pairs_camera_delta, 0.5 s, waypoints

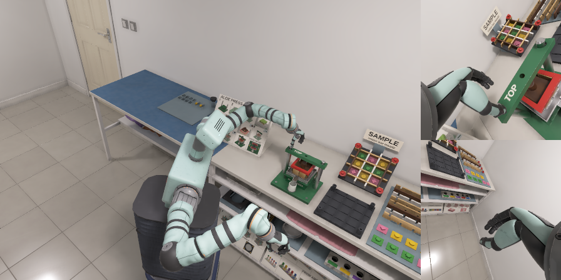R 229 387 1031, -3 79 61, 99 9 -6, 17, tips 13 24 105, 20 54 105, 5 54 105. L 476 20 1620, -2 80 60, -83 32 -46, 52, tips 13 -7 105, 17 -72 106, 3 -72 105. Base. Camera 1240, 3 -79 -61

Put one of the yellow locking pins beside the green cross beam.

R: position x=+0 y=+0 z=+0 rotation rx=-0.1 ry=+0.0 rz=+0.0 grip=+1 thumb thumb_x=+0 thumb_y=+0 thumb_z=+0 | L: position x=-104 y=-66 z=+67 rotation rx=-1.1 ry=+27.6 rz=+21.9 grip=-1 thumb thumb_x=+0 thumb_y=+0 thumb_z=+0 index index_x=+0 index_y=+0 index_z=+0 | base forward=+0 left=+0 turn_left=+0.0
